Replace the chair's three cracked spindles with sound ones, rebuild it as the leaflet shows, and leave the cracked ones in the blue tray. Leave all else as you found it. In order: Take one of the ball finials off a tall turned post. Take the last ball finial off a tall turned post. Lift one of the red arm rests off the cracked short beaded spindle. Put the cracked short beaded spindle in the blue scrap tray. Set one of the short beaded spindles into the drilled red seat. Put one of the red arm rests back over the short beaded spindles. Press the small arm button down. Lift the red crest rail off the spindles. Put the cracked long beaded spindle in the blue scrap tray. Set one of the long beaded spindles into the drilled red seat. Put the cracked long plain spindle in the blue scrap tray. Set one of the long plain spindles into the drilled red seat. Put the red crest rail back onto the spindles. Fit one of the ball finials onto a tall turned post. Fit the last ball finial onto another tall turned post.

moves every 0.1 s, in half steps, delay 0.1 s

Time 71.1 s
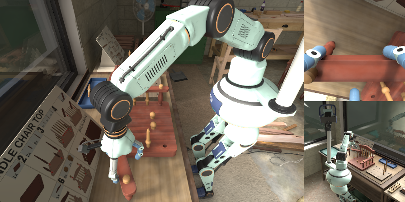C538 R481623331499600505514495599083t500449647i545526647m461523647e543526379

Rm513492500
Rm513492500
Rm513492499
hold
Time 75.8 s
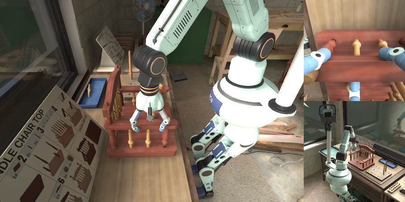C538 R503614366501600504412499548067t500451646i544524646m478513648e556494400

R500510500
R500510500
hold
R500502500
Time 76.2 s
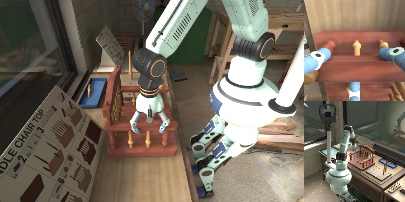C538 R503616366501600504412499548067t500451646i543524646m478513648e555495399

hold
hold
R499508498
R499516498502500499500
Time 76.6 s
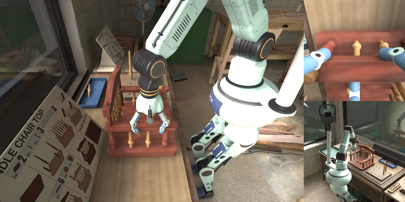C538 R503617366501600504412499548067t500451646i543524646m478513648e554495399

R499520498
R499518498
hold
R500502500
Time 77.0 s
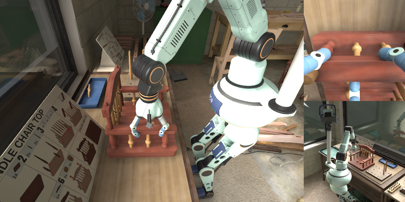C538 R503621366502600505412499548067t500451646i543524646m478513648e553497398

hold
R500500500
Rt500489500i507504500m490506500
Rt500481499i513508500m488507500
Rt500474497i518510499
Rt500492499i509505499m487507499
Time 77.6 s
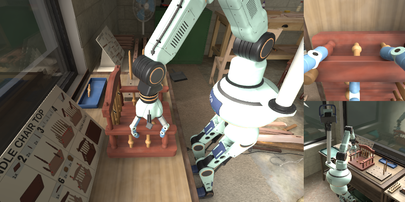C538 R503621366502600505412499548088t500438646i551529646m470518648e553497398

Rt500506501i498499500m492504499
Rt500512502i493497501m496502499
Rt500509501i493497501
Rm501499500
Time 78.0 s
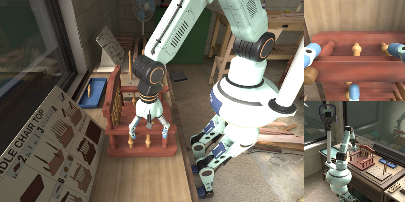C538 R503621366502600505412499548095t500439647i553531646m461522647e553497398

hold
hold
hold
R500476500
R501454502
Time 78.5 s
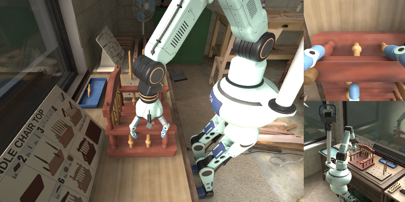C538 R503619366502600505412499548091t500442647i550529647m462521647e554496398

R505446509
R509452519
R513472531
R517494538
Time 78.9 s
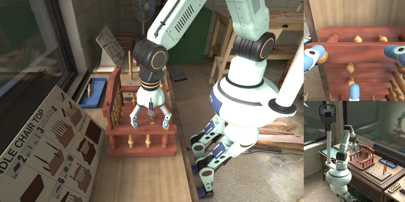C538 R505610369502600505412499548090t500442647i550529647m462521647e559490403

R512508529
R506518516
R501522504
R500522500
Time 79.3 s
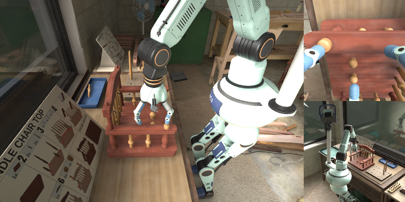C538 R507613374502600505412499548091t500441646i550529647m462521647e558490404

R500514500
Rt500503501
R500512500t500504502
Rt500505502
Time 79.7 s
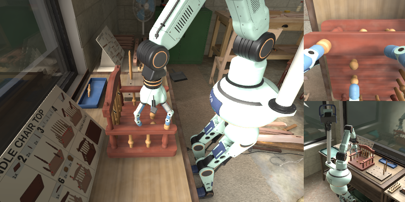C538 R507613374504600504412501548091t500441646i550529647m462521647e558490404

R500506500t500508500i496497500m494504500
R500484500
R496454501504498505500i496497500
R488430508503484503500t500501500i499500500
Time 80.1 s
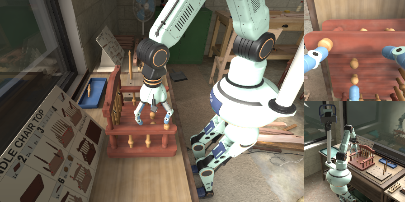C538 R507610374503600504412501548087t500448646i547527647m458524647e558490405

R479422516500468500500t500503500i495497500m505497499
R467434523499454498500t500501500i497499500m499500500
R458448528500446500500t500505500i494497500m504497500
R455452531500442500500t500499500i499500500m497502500
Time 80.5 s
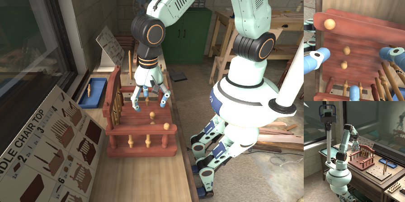C538 R501596377502600504403501523083t500450646i544525647m459524647e563485409

R455450531502442499500t500499500i501500500
R455448534500444500500
R452448536498444501500
R448448537500444500500
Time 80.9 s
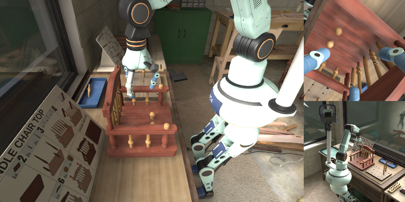C538 R490583386500600504403501474084t500450646i544525647m457525646e563484414

R444454536500446500500
R439462537499444498500
R438468535500444497500
R439472534499444498500
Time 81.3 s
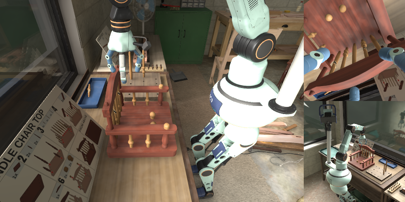C538 R477574394500600503422502437085t500450646i544525647m456525646e557487416

R443476531499444498500
R454500527497452500500
R466528519497462500500
R481546511498478501500
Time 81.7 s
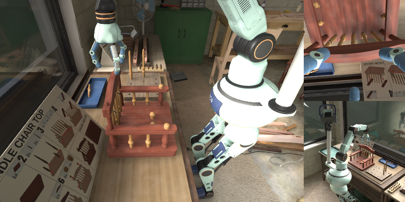C538 R467574399501600500450501414085t500450646i544525647m456525646e549493418

R494548505
R501530502
R502510499
hold
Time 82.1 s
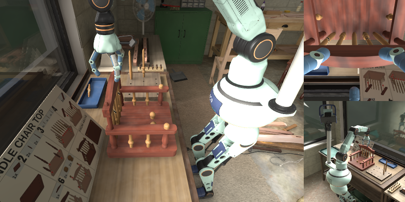C538 R466580400500600500452501412085t500450646i544525647m456525646e548495418

hold
R500520500
R500542500
R500552500
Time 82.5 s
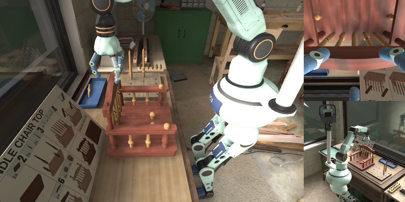C538 R466585400500600500452500412085t500450646i544525647m456525646e547496418

R500550500
R500544500
R500536500
R500520500
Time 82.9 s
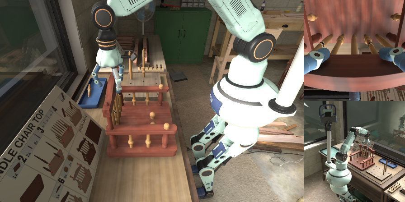C538 R466594400500600500452501412085t500450646i544525647m456525646e544498417

hold
hold
hold
Rt500511500i489494500m513492501
Rm508495504
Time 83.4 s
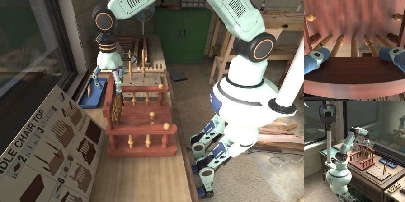C538 R466595400500600500452500412084t500450646i544525647m457525646e544499417

Rm508495504
Rm509495502
Rm513493500
Rm514492499
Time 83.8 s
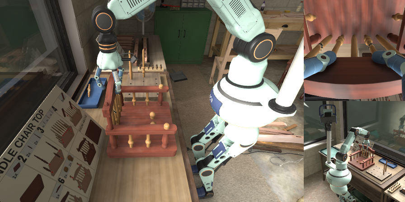C538 R466595400500600500452500412061t500460646i534519647m468518650e544499417

Rm514492498
Rm514492497
Ri498499500m511494497
Ri497499500m507496498
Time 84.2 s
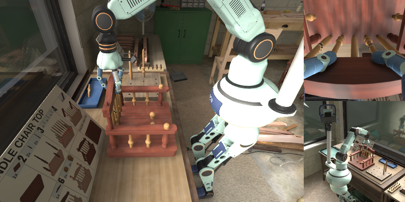C538 R466595400500600500452500412048t500460646i534519647m484509648e544499417

Ri496499499m510494496
R500500500i495499499m512493495
Ri494500499
Rt500502500i493501499
R500498500t500503501i492502499
R500484500i491503499
R500468500
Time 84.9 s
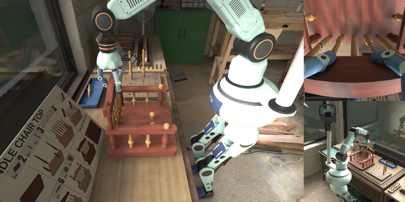C538 R466595400500600500452501412046t500460647i533518647m486508648e544498417

R500454500
R500446500
R500442500
R500446500
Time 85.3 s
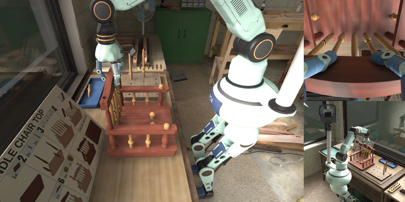C538 R466585400500600500452500412046t500461648i532519647m485508649e547495418

R501468502
hold
R500498500
hold
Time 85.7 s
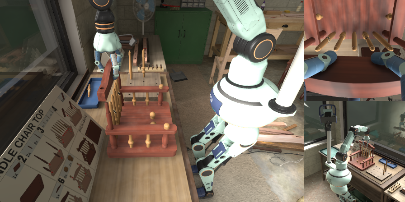C538 R466579400500600500452501412046t500460648i532520647m485508649e548494418

R504500499
R531500499502498499500
R561502500503496500500
R581508501503496500500
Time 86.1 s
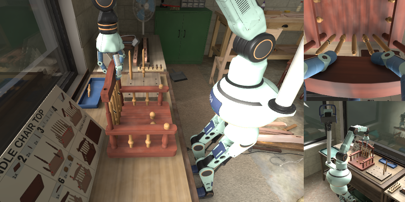C538 R473580400500600501453501412046t500460648i531520647m485508649e553490418

R592518502503496500500
R589538502
R584554502
R581566501
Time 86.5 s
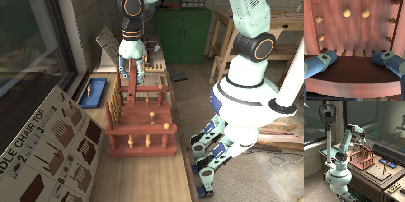C538 R492588400500600503455502411046t500460648i531520647m485508649e564482420

R576570503
R568572502
R554568501
R535566501
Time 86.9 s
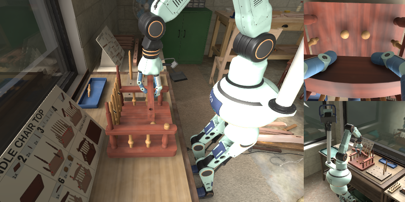C538 R507604400500600503455502411046t500460648i531520647m485508649e566481419

R514558501
R503546500
R501530502
R500514500
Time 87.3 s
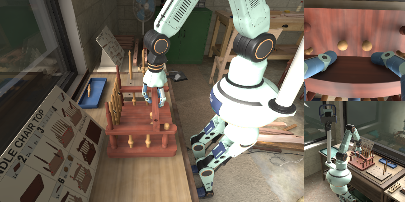C538 R509614401500600503455502411046t500460648i531520647m485508649e561485417

hold
hold
R500500500t500489500i510506500m494504500
Rt500472498i519511501m491505499
Rt500469498i519511501
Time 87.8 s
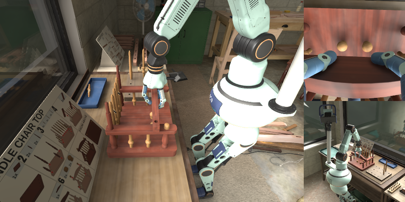C538 R509615401500600503455502411054t500455648i535522647m483509649e560485417

R500502500t500483498i518510499m491505499
Rt500503499i505502498m490507499
Rt500511500i499498499m491506499
Rt500510501
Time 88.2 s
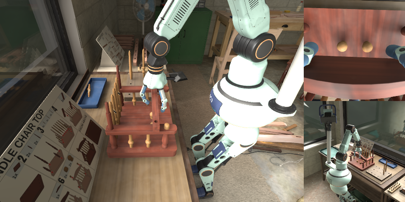C538 R509615401500600503455502411089t500436646i552531647m472516647e560485417

hold
Ri498499500
Rt500501500i499499500
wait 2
R500470500t500512500i490494500m511494500
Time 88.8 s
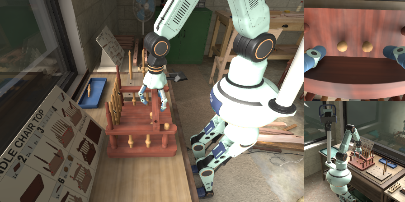C538 R509615401500600503455502411084t500444647i549528647m468518647e560485417

R500438500
R500420500498502501500t500512500i490494500m505497500
R499422498498510504500t500512500i490494500m504498500
R493442495494526511500t500512500i490494500
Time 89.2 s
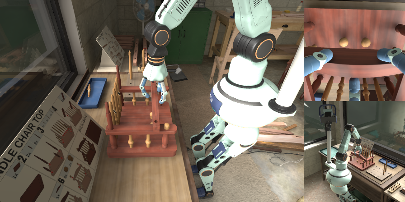C538 R509602401499600502454501411061t500456647i539523647m476514647e570479420

R489468494486542517500t500513500i489494500
R486482493482550519500t500512500i489494500
R485488495482550519500t500506500i490494500
R483490496482552519500t500505500i495497500
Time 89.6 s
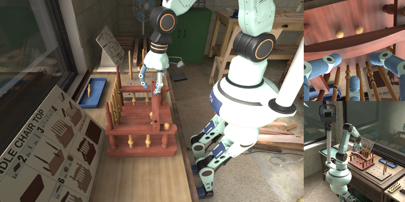C538 R506595399486599494429486431040t500472647i527516647m478513647e577475423

R483490496479550518500t500503499i498499499m502499499
R483492496478550517500t500502500i498499500m500500499
R483494496476550518500
R482496494475550517500i499499500
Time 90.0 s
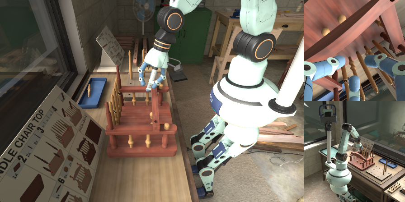C538 R502593398469594488412467467034t500475647i522513647m479512646e581474425

R482498492473548515500
R479498491471546515500
R478500493469546516500
R476504494468544518500
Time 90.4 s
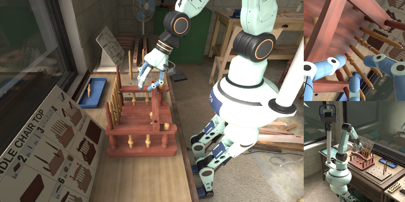C538 R497592396455588484411454503034t500475647i522512646m478513646e582473425

R473508494468542518500
R472512492466542516500
R474512491466542516500
R478514490463544516500
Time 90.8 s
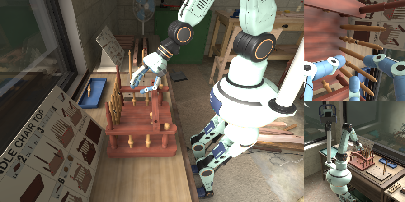C538 R490594394437575481427450547034t500475647i522512646m478513646e576476422

R481514490463542516500
R485512492462542514500
R488510492462542514500
R492510494462540514500
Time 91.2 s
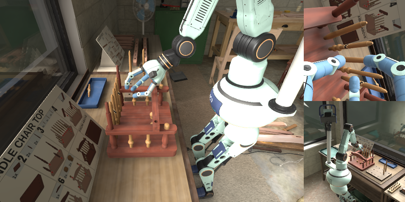C538 R486596392423562485454462580034t500475647i522512646m478513646e569480417

R495510494461538516500
R496508498460538518500
R494508500460536518500
R489516499466528516500
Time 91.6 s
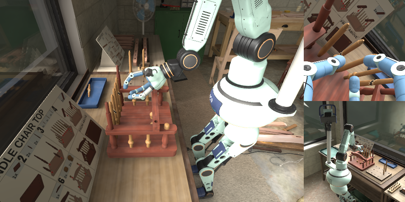C538 R484597392413549492483485598034t500475647i522512646m478513646e562485411

R479524500476520513500
R467530499488512508500
R465532499
R477520498
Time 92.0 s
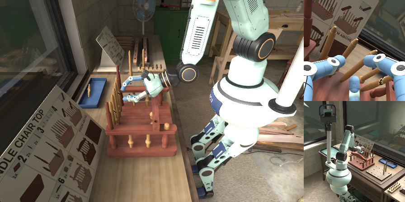C538 R478603392409542497497500600034t500475647i522512646m478513646e553494406

hold
hold
R501500502
Rt500491500i493496501m506496501
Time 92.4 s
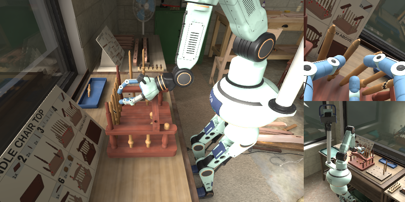C538 R477604392409541497497499600034t500475647i522512646m478513646e552494406

Ri494497501
Ri494497501m506496501
Ri492496499m508496499
hold
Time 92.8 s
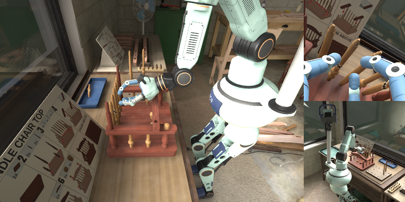C538 R477604392409541497497499600031t500467647i516509648m484509647e552494406

hold
Rm502499500
hold
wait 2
R486506499
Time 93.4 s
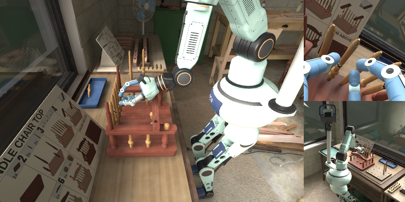C538 R477604392409541497497499600022t500467647i510506646m489506647e552494406

R472512498
R467514499
R469514498
R476512494
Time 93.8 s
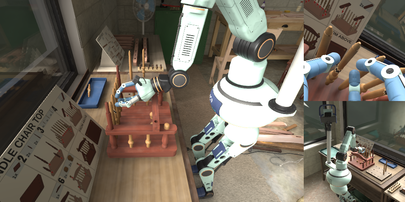C538 R472606392409541497497499600022t500467647i510506646m489506647e549497406

R485508495
R492502497
hold
hold
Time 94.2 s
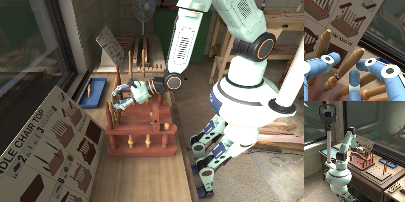C538 R468608391409542497497499600022t500467647i510506646m489506647e547499405

hold
Rt500506500i496497500m504497500
hold
Rt500506500i496497500m505497500
Rt500506500i496498500m505497500
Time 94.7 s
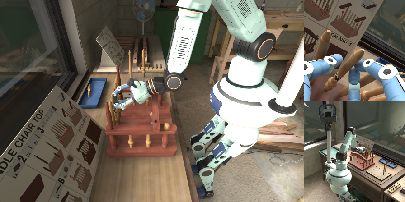C538 R468608391409541497497499600013t500472647i507504647m493504647e547499405

Rt500506500
Rt500506499
hold
Rt500509496i487493492m514493491
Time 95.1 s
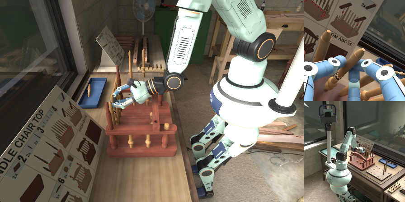C538 R468608391409541497497499600009t500477647i507503648m494503648e547499405

Rt500518492i477487483m524487482
Rt500524488i470483474m531483473
Rt500523488
Ri470484474
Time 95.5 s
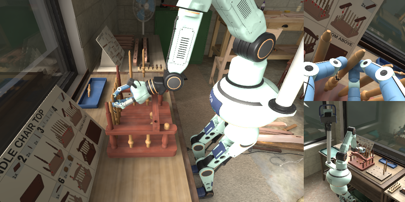C538 R468608391409542497497499600005t500480646i506502647m495502647e547499405

hold
hold
R500476500
R500450500
R503430497501502502500
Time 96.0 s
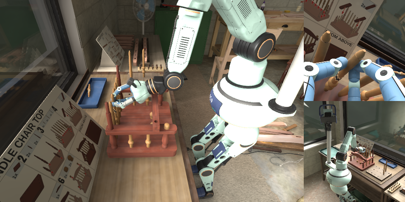C538 R468606391409541497497499600005t500480646i506502647m496502647e548498406

R498422494506500500500
R470428489515492495500
R436444490524482487500
R411470511528474481500
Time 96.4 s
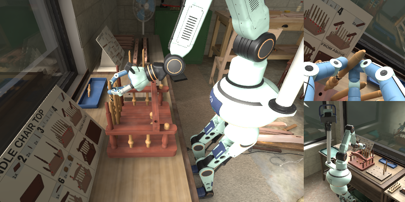C538 R464589389410544497493492599005t500480646i506502647m496502647e559487412

R403492534531468478500
R412510558534466478500
R421520574537466478500
R435526583540468479500
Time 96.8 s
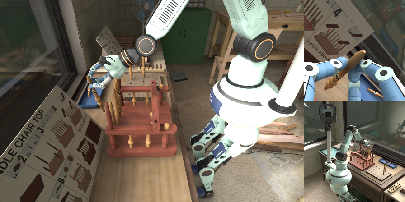C538 R446588396418557490471473592005t500480646i506502647m496502647e554489418

R446530590543470479500
R454536590544470480500
R460542588544468480500
R463546585544468480500
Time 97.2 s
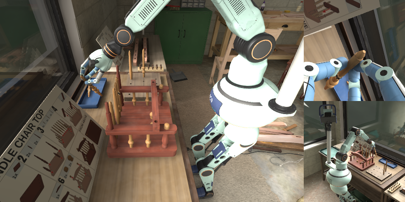C538 R433597417433574494442452566005t500480646i506502647m496502647e543499427

R465548581544468480500
R469550577543466479500
R469552574541464480500
R469554577541462480500
